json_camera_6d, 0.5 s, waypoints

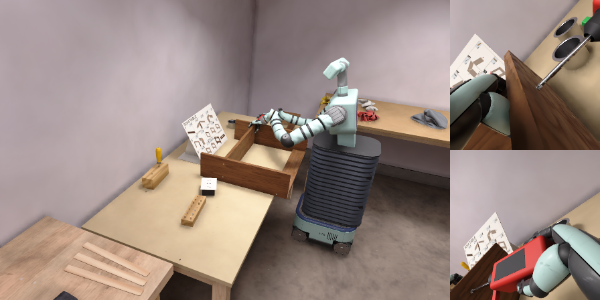R 286 -244 2455, -50 38 -78, -87 -28 41, 34, tips -3 17 101, 18 61 104, 5 66 105. L 206 -137 2301, -22 82 53, 90 39 -22, 12, tips 9 -26 104, 17 -51 105, 4 -52 105. Base. Camera 1787, 4 -88 -47
{"right": {"position": [0.286, -0.244, 2.455], "rotation": [0.058, -0.880, -0.472, -0.866, -0.279, 0.414], "gripper": 0.034, "thumb": [-0.003, 0.017, 0.101], "index": [0.018, 0.061, 0.104], "middle": [0.005, 0.066, 0.105]}, "left": {"position": [0.206, -0.137, 2.301], "rotation": [0.384, -0.425, 0.820, 0.896, 0.387, -0.219], "gripper": 0.012, "thumb": [0.009, -0.026, 0.104], "index": [0.017, -0.051, 0.105], "middle": [0.004, -0.052, 0.105]}, "base": [0.000, 0.000, 0.000]}

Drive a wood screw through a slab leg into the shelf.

{"right": {"position": [0.282, -0.240, 2.444], "rotation": [0.049, -0.885, -0.464, -0.873, -0.263, 0.411], "gripper": 0.020, "thumb": [0.014, 0.042, 0.096], "index": [0.017, 0.051, 0.102], "middle": [0.004, 0.051, 0.102]}, "left": {"position": [0.210, -0.141, 2.305], "rotation": [0.393, -0.423, 0.816, 0.887, 0.409, -0.215], "gripper": 0.000, "thumb": [0.020, -0.070, 0.074], "index": [0.017, -0.020, 0.086], "middle": [0.004, -0.037, 0.097]}, "base": [0.000, 0.000, 0.000]}
